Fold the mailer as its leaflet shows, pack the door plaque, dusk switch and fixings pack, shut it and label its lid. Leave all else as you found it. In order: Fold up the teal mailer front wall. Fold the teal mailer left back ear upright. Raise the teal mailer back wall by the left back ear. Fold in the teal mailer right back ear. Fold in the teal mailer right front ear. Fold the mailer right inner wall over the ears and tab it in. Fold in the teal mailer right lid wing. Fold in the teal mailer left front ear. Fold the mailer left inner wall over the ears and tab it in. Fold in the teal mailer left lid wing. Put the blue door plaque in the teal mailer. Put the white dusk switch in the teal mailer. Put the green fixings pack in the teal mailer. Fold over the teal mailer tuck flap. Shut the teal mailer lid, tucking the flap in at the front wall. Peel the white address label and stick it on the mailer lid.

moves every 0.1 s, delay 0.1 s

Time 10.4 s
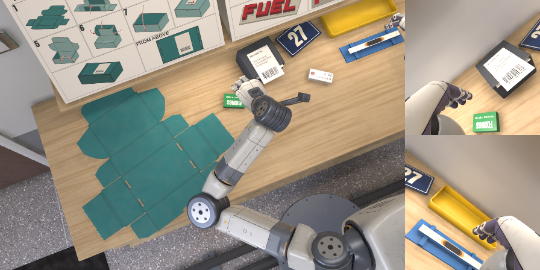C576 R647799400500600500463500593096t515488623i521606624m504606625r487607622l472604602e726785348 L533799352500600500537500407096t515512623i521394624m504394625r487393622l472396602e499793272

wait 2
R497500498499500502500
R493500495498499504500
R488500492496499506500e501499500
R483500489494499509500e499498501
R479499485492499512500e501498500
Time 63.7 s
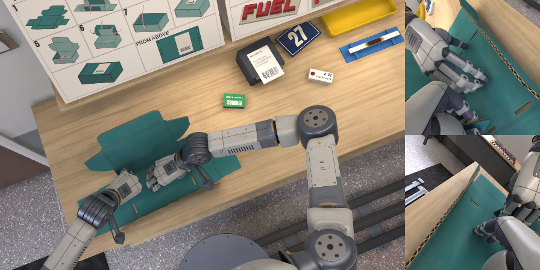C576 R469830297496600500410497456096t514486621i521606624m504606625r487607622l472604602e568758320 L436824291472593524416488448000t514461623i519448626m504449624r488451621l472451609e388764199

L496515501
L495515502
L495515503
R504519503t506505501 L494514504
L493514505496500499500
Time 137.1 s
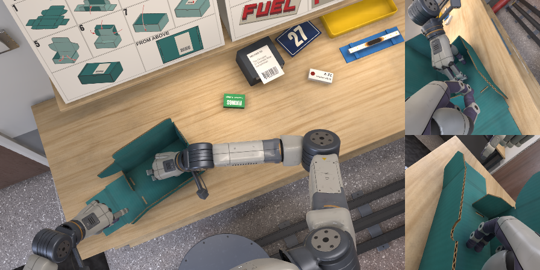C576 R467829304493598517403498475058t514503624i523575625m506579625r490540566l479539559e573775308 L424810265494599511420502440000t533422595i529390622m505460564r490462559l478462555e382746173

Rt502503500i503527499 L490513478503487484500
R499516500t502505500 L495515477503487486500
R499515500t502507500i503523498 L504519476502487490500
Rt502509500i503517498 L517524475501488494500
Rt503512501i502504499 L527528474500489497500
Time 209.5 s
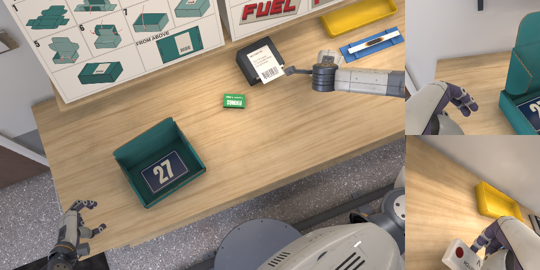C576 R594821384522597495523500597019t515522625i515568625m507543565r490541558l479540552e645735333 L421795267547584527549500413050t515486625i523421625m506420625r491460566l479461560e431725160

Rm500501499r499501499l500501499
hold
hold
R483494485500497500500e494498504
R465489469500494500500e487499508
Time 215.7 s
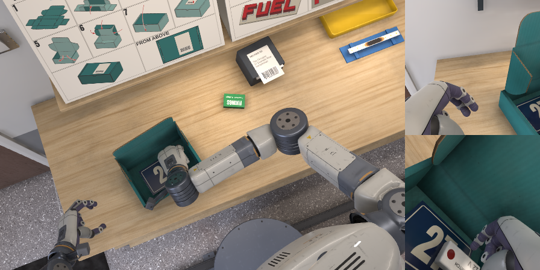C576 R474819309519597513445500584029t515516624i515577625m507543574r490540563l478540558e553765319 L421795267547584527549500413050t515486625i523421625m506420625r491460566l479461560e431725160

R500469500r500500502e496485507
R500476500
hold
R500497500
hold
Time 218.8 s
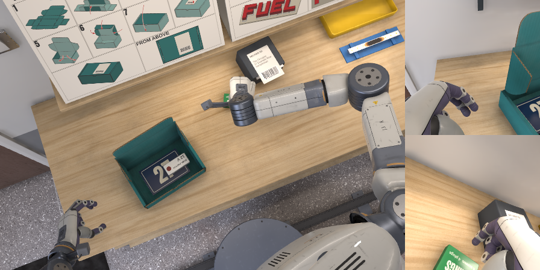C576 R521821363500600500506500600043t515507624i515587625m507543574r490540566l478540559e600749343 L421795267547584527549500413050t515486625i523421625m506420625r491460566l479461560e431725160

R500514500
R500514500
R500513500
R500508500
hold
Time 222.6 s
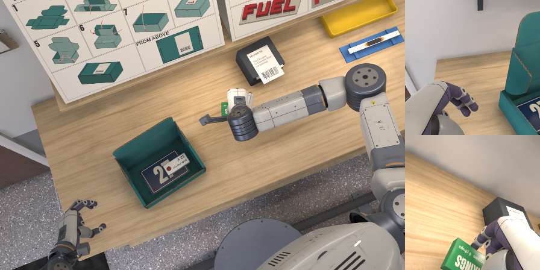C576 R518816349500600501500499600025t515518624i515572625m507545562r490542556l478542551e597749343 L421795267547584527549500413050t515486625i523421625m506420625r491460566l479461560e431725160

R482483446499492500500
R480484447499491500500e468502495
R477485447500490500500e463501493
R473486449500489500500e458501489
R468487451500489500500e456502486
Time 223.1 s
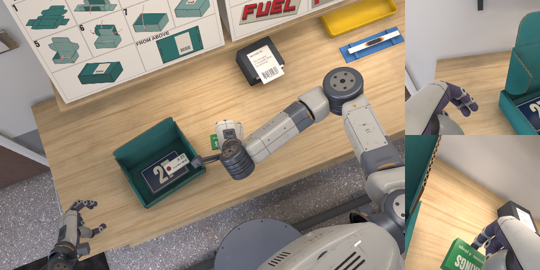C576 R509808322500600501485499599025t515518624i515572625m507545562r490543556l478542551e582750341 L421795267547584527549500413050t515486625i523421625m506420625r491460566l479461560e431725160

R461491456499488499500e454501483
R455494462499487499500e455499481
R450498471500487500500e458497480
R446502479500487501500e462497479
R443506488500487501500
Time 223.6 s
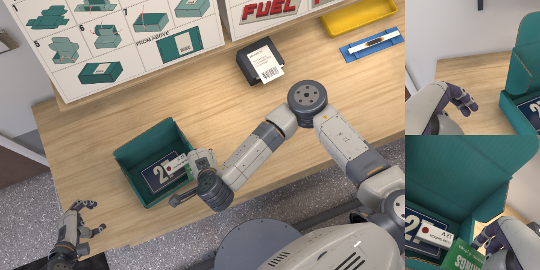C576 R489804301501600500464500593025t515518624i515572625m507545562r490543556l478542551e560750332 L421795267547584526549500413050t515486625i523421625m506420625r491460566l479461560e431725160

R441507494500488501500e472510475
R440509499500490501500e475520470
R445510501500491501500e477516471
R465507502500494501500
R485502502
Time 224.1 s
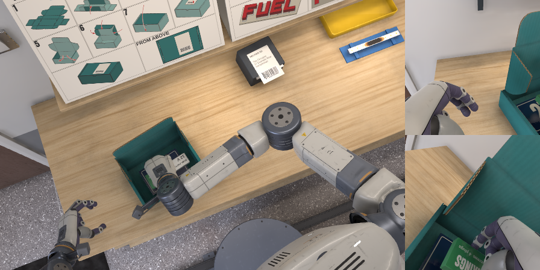C576 R460808297501600500447500585025t515518624i515572625m507545562r490543556l478542551e545755319 L421795267547584526549500413050t515486625i523421625m506420625r491460566l479461560e431725160

hold
hold
hold
hold
hold
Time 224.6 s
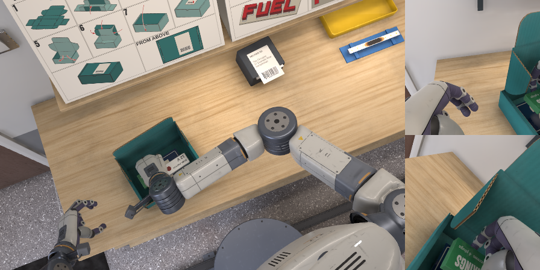C576 R456808298500600500445500584025t515518624i515572625m507545562r490543556l478542551e543755317 L421795267547584527549500413050t515486625i523421625m506420625r491460566l479461560e431725160

R500501500
hold
hold
hold
R499504501
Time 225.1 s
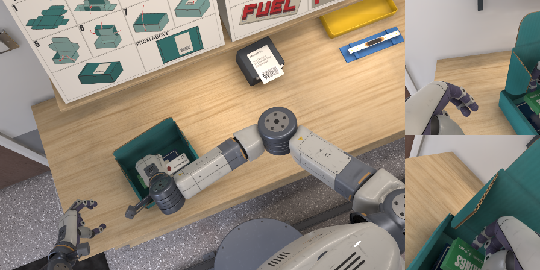C576 R456808298500600500445500584025t515518624i515572625m507545562r490543556l478542551e543755317 L421795267547584527549500413050t515486625i523421625m506420625r491460566l479461560e431725160

R499510501
R500519500
R500525500e503516492
R500528500e505522489
R500528500
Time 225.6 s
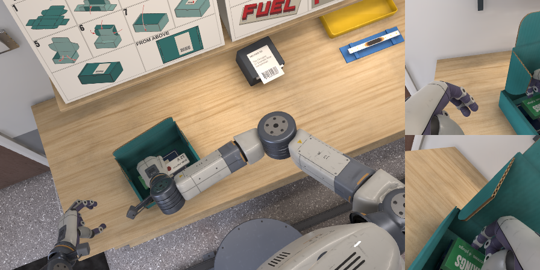C576 R456816298500600500445500584025t515518624i515572625m507545562r490543556l478542551e544759315 L421795267547584527549500413050t515486625i523421625m506420625r491460566l479461560e431725160

R500521500
R501513500
R500508500
R500507500
R500504500
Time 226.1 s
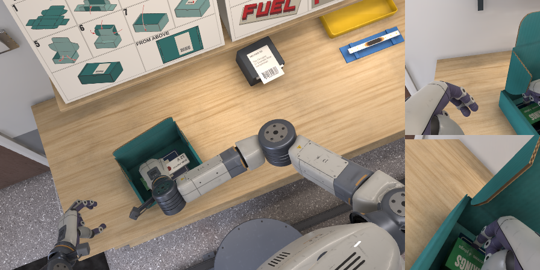C576 R456825298500600500445500584025t515518624i515572625m507545562r490543556l478542551e545765312 L421795267547584527549500413050t515486625i523421625m506420625r491460566l479461560e431725160

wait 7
Rt501509499i501491499
Rt500501500i500499500
Rt500498500i500502500
Rt500496500i500504500
Rt500493500i500508500m500499503r500499502l500499501
Rm500499506r501497503l501497503
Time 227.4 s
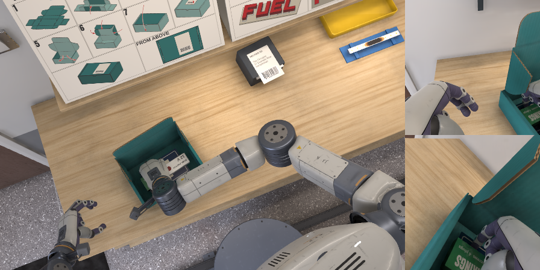C576 R456826298500600500445500584030t515515624i515576625m507545562r490543556l478542551e545765311 L421795267547584527549500413050t515486625i523421625m506420625r491460566l479461560e431725160

Rt500498500r500498506l501498505
Rm500500506r500499504
R501494500m500500506r500500503
R501485500r500500502l500501503
R500476501m500500503r500500502
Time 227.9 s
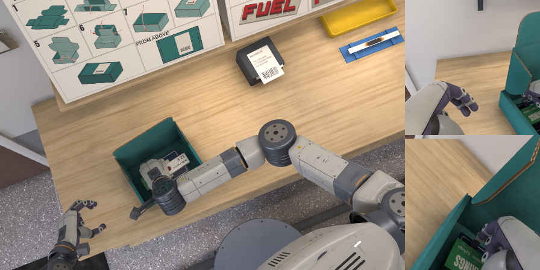C576 R456824298500600500445500584036t515512624i515582625m507544572r490540562l479539556e545765312 L421795267547584527549500413050t515486625i523421625m506420625r491460566l479461560e431725160

R500472500r500500502l500500503
R500471500r500500502
R500470500r500500502e495485507
R506469497503500501500r500500502
R517468493508500505500
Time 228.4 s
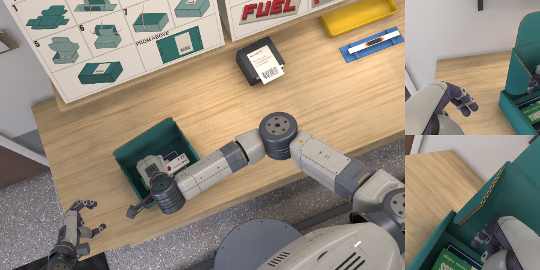C576 R456810298500600501445499584036t515512624i515582625m507544574r490540565l478539559e545760315 L421795267548584527549500413050t515486625i523421625m506420625r491460566l479461560e431725160

R525467491512500508500
R526465492514500509500
R525464493514500509500e504487511
R523463494514500508500e501484510
R518471496511500506500e500487507
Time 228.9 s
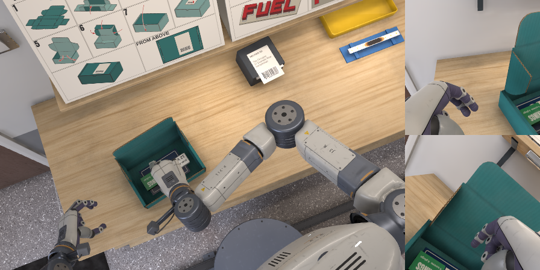C576 R467792295485597521447474581036t515512624i515582625m507544574r490540566l478539559e548755321 L421795267547584527549500413050t515486625i523421625m506420625r491460566l479461560e431725160

R509485499506501503500e499493503
R503496500
hold
hold
Rt500499500i500501500m500500501
Rt500494501i501507501m499500512r500499505l501499501
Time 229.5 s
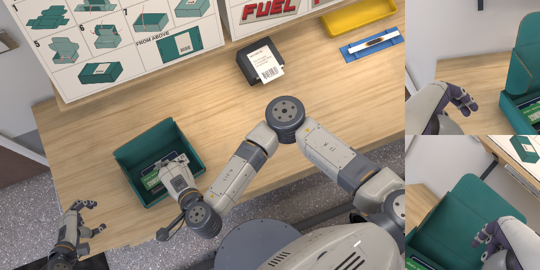C576 R471786295482594529449466579036t515512624i515582625m507544574r490540566l478539559e548751323 L421795267547584527549500413050t515486625i523421625m506420625r491460566l479461560e431725160

Rt500486501i503512501m498511533r499501525l502496513
Rt500480499i505519499m497541547r497526550l499509538
Rt500482498i505514499m498555539r497554550l493541547
Ri503511498m500546518r498564529l491563531
Rm500525502l492553507
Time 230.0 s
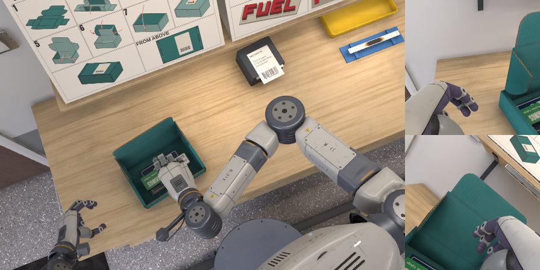C576 R471786295482594529449466579090t515490624i520602625m504587626r487575622l475560606e548751323 L421795267547584527549500413050t515486625i523421625m506420625r491460566l479461560e431725160

Rm500513499r501518498l499527495
Rr500507499l501511495
Rm500504500l501506497
hold
hold
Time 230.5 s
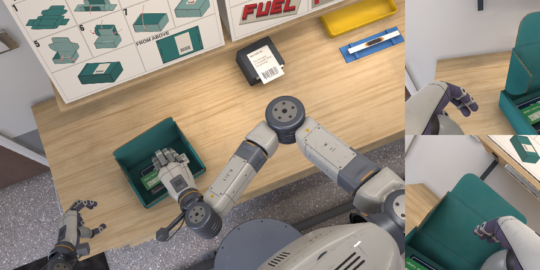C576 R471786295482594529449466579096t515488623i521605624m504606625r487607622l472603603e548751323 L421795267547584527549500413050t515486625i523421625m506420625r491460566l479461560e431725160

R494481506501500501500t500517502i500488501m500488500r500488500l501491505 L513508513499497499500t500510500i500490500m500490500
R489461512l501491505 L526516527498495497500
R488450517501500501500t500515501i500487500m500488500r500490499l501492504e496469509 L534519536498493497500e500551516
R491452521502500501500t500510500i500490500m500488500r500490499l500491503e498454513 L533519537498493497500
R488457528t500510500i500489500m500488500r500489500l500489502e502447515 L533519536498492497500
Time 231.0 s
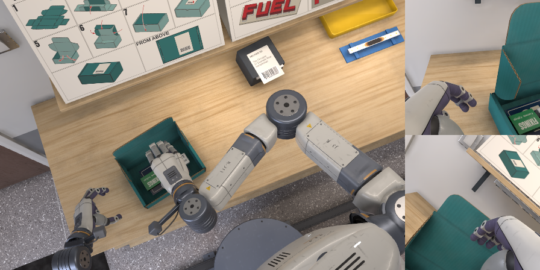C576 R467772299481593530449464578072t515505625i521591625m504593625r487595622l473595607e547745325 L431801277549583528555496416069t515495625i523411625m506411625r491460566l479461560e431738163

R483465533502500501500t500512500i500488500m500488500r500488500l500490501e504455512 L532518534498493497500
R475477536502500502500t500510500i500489500m500488500r500488500l500487500e503474506 L520511522499495499500
R470487535502500502500t500509500i500494500m500489500r500488500l500494500
R478494523t500502500i500495500m500495500r500495500l500494500
Rt500503500i500496500m500497500r500495500l500497500 L500501499
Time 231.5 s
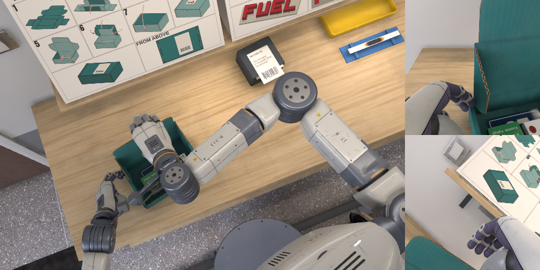C576 R456758316479592533450461577040t515519625i521576626m504574625r487576622l473578609e547727329 L441807288549582530561492421070t515496625i523411625m506410625r491460566l479461560e433756172

R498500501t500506498i500494499m500498499
Rt500501500i500499500m500499500
Rt500500499m500499500
Rt500498500i500501500 L500504500
R500500500501500500500t500499500 L500511499
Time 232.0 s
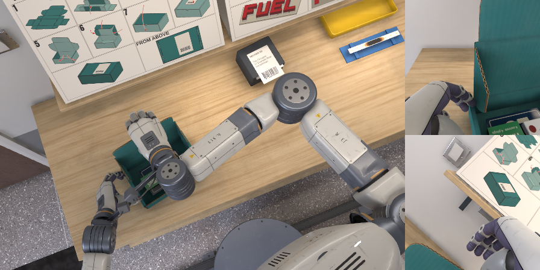C576 R455758317478592533450460577035t515522624i521572625m504572625r487573622l472575609e547727329 L441807288549582530561493421070t515496625i523411625m506410625r491460566l479461560e433756172

L500513499
hold
L500502500
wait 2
L500502500
L500505500
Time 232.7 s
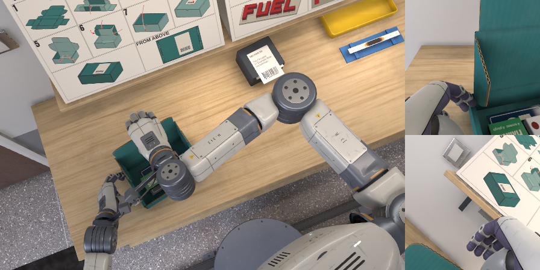C576 R455758317478591534450460577036t515521624i521572625m504572625r487573622l472575609e547727329 L441811288549582530561493421070t515496625i523411625m506410625r491460566l479461560e434758172

L500507500
L500507500
L500509500
L500510500t499500500
L501510500
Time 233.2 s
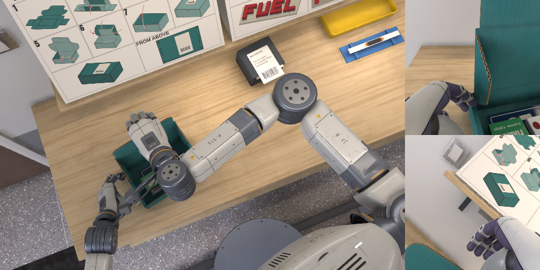C576 R455758317478591534450459577036t515521624i521572625m504572625r487573622l472575609e547727329 L441812288548582531561494421070t517496625i525412625m506410625r491460566l479461560e434758172

Lt497499500i498498500
hold
R499501501 Li497497500
Lt496498500
R499502501
R498509502 L501512499t496498500i497496500
R498517502499500500500 Lt496498500
R498522502 Lt495497500i497496500
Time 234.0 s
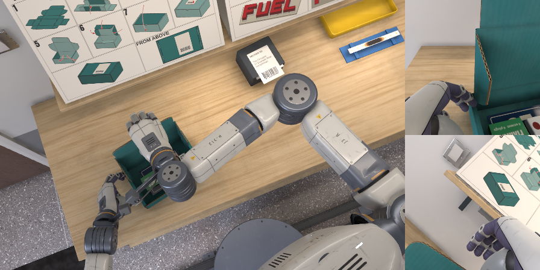C576 R456759316478591534450459577036t515521624i521572625m504572625r487573622l472575609e547728329 L441812288549582532561494421070t517497624i524412625m506410625r491460566l479461560e434759172

R498521503
R497514503
R498507502 Lt494498499
Li496496499
Lt494497499i496495499
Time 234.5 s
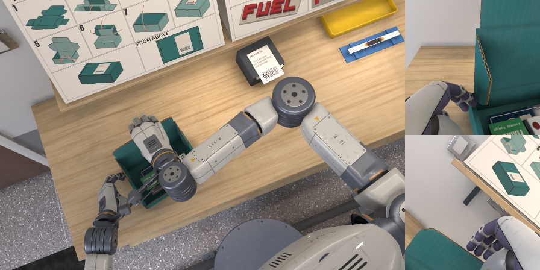C576 R455766317478592534450460577036t515521624i521572625m504572625r487573622l472575609e547732329 L441812288549581532561494421070t516496624i524412626m506410625r491460566l479461560e434758172

Lt494497500
Lt494497500i496496500
R497501502
R496502503 Lt494497500
R495502503
Lt493497501
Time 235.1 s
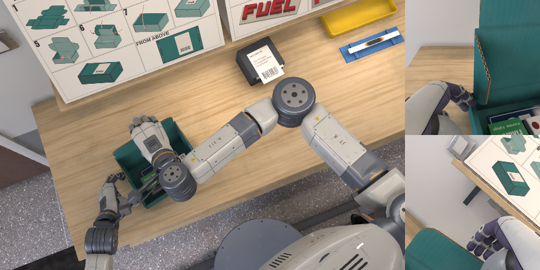C576 R455767317478592534450460577036t515521624i521572625m504572625r487573622l472575609e547732329 L441812288549581532561494421070t516496624i523411625m506410625r491460566l479461560e434759172

R497502502
hold
hold
Rt500505500i500496500m500495500r500495500l500495500 L500513499498500500500t496499500i499498500m500501500
Lt499495500i500502500m500503500r499499499l500500499
Ri500496500m500495500r500495500l500495500 Lt500490500i500505501m500506500r500500497l500500497
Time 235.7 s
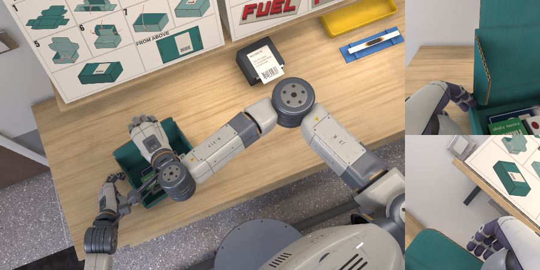C576 R455767317478592534450460577034t515522624i521571625m504571625r487572622l472574609e547732329 L441812288549581531561494421070t515496625i523411625m506411625r491460566l479461560e434758172

Rt500504500i500496500m500495500r500495500l500495500 Lt499485499i499507500m500507499l501500497
Rt500504500i500496500m500495500r500495500l500495500 L501512500t498487499i498506500m500504499r500500497
Ri500496500m500495500r500495500l500495500 Lt497492500i498504500m500499500r500500497l501499497
Rt500504500i500496500m500495500r500495500l500495500 Lt496498500i498502500m500497501r500500497
Rt500504500i500496500m500495500r500495500l500495500 L502512499t496500500i498501500m500496501r500500497
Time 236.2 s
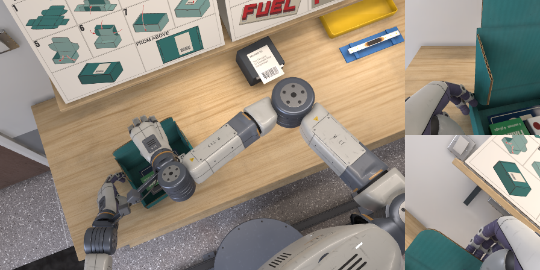C576 R455767317478592534450460577020t515529624i521564625m504563625r487564622l472566609e547732329 L441812288549581532561494421060t519490625i525413625m506417624r490460562l479461556e434759172

Rt500504500i500496500m500495500r500495500l500495500 Lt496501500i498500500r500499498l500499498
Rt500504500i500496500m500495500r500495500l500495500 L502513499t496502500m500498500r499498500l499500500
Rt500504500i500496500m500495500r500495500l500495500 Lt496503500i498499501m500498500l500500501
Rt500504500i500496500m500495500r500495500l501495500 Lr500500502l500501502
Rt500504500i500495500m500495500r500495500l501495500 Lt496504500r500500503l501501502
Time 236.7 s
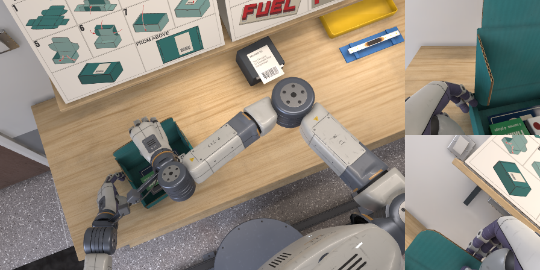C576 R455767317478592534450460577007t515534624i521559625m504555626r487556622l472558609e547732329 L441812288549581532561494421062t520490625i525413625m506413625r490459560l478460554e434759172

Rt499500500i500495500l501500500 Li498498500l500501502
Ri500495500 Lr500500502
Rt500506498i500499499m500498499l500499499 Ll500500502
Rt501515496i500496498m500497498r501498499l500499500 Lr500501501
Rt502522492i500493496m501495497r501497499l500499500 Lr500500501
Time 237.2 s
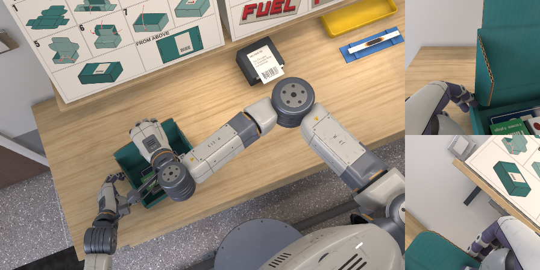C576 R455767317478592534450460577002t515535625i521552625m504551626r487552622l473557609e547732329 L441812288549581532561495421063t520490625i525413625m506412625r490459563l478461557e434759172

R499502501501500500500t502523491i500492496m501494496r501496498l501499500 Lm500499500
R500502500506500503500i499492496m501493496l501497499 Lr500500501
R501503498512500508500t502520492
R501505498515501510500m500493497e499516496 Lt495504500
R500507499516501511500i500492497e499523494
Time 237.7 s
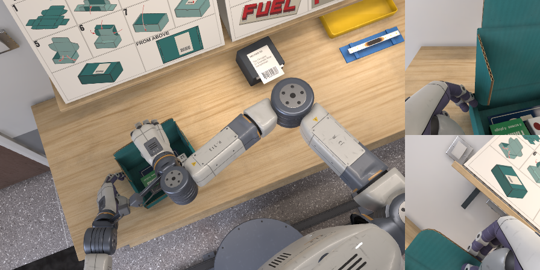C576 R455767317474588541452452573000t515538624i520552624m505551625r488552622l472557609e547733328 L441812288549581532561495421063t520490625i526413625m506411625r490460565l478461558e434759172

R500510499516501511500e500527493
R500513500516501511500e501528493
R499517501515501510500e501531491
R498521502515501510500e502532490
R498524503514501509500e503532489
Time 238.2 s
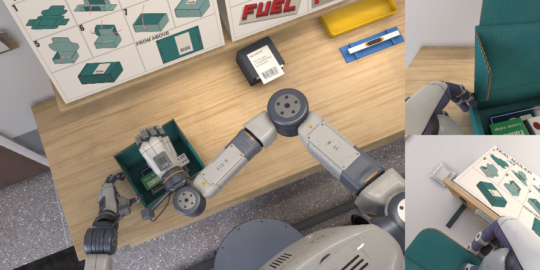C576 R456768316460567562463426556000t515539624i521552625m504552626r487553622l472559610e547745326 L441812288549581532561495421063t520490625i525412625m506411625r490460565l478461558e434759172

R498524502513501509500e504531488 L501514500
R498523502511500508500t502517494i499490496m501491496e505530488
R498521502510500507500e506529488
R498521503509500506500e506528487
R497521503508500506500e506526487
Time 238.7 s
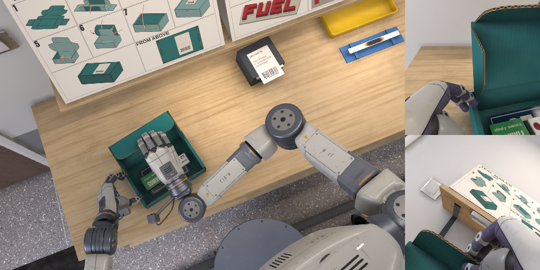C576 R456776316451545575475411538000t515539624i521552624m505552626r488552622l473554609e549759320 L441812288549581532561495421064t520491625i525413625m506411625r490460565l478461558e434759172

R497521503507500505500t502519492e505522487
R497520503507500505500e503519487 L502514499
R497520503507500505500e502517487
R497520503507500505500e501517486
R498521502508500504500e502518485
